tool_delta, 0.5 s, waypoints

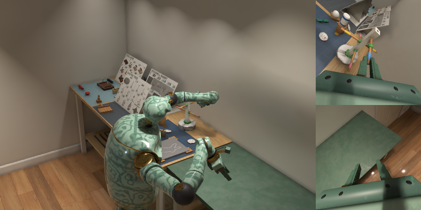R 342 1056 1428, 61 79 1, 1 1 -100, 46. L 306 1109 2389, -33 51 79, 63 -51 59, 9. Base. Camera 1368, 0 43 90, 100 0 0

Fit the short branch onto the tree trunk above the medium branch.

R500500500 L525500534499499501499 B500500500
